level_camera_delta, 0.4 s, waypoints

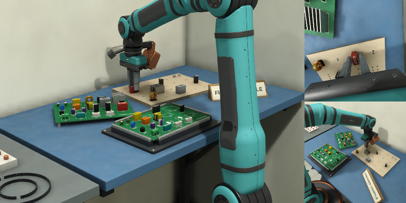R -75 563 1811, 1 100 0, -61 0 79, 23. Base. Camera 601, 0 33 95, 100 1 0

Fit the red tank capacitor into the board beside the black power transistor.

R500501500500499500487 B499500500
